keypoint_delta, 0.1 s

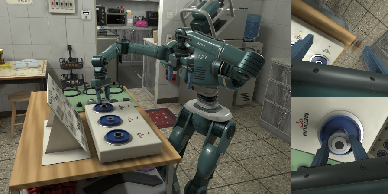R -207 512 1300, 11 99 -8, -65 2 -76, 46. L 166 336 1103, 0 100 0, 62 0 -79, 110. Base. Camera 632, 1 35 94, 100 -4 0

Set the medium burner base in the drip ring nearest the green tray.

R500503500494500494506500507 L500500500 B500500500
